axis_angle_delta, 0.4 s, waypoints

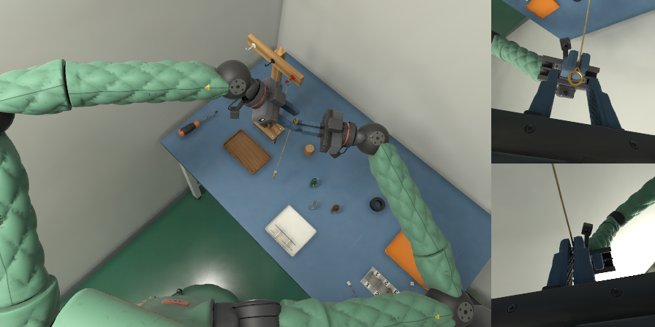R 579 -396 517, 23 97 5, -97 23 1, 4. L 580 -383 551, -17 -74 -65, 98 -22 -1, 36. Camera 136 -217 1338, 38 -4 -92, -7 -100 1

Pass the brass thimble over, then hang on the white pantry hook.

right position: 0.0 0.1 0.0; rotation: -0.89 -0.29 -0.34 0.1; gripper: 0.0
left position: -0.1 -0.5 -0.6; rotation: 0.78 -0.62 0.00 0.7
